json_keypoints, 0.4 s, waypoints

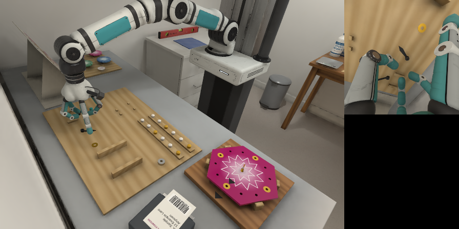R 791 -28 877, 0 0 -100, 88 -48 0, 32, tips 0 -24 132, 112 -36 130, 14 19 132, -14 19 132, -111 -36 131. Base. Camera 975 635 1378, -56 -57 -60, -75 65 8
{"arm": {"points": [790.9, -27.5, 996.6, 768.5, -15.5, 876.6, 813.8, -40.3, 876.7], "thumb": [0.0, -24.2, 132.2], "index": [111.6, -36.1, 130.4], "middle": [13.9, 19.3, 132.4], "ring": [-13.8, 19.1, 131.9], "little": [-110.7, -36.0, 131.2]}, "base": [0.0, 0.0, 0.000]}

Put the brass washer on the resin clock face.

{"arm": {"points": [803.4, 76.8, 961.7, 778.9, 85.7, 841.7, 827.7, 67.0, 841.8], "thumb": [0.0, -24.8, 132.6], "index": [113.1, -36.9, 128.9], "middle": [14.0, 19.7, 132.5], "ring": [-14.0, 19.1, 131.5], "little": [-113.3, -36.9, 128.6]}, "base": [-0.1, 0.1, 0.000]}
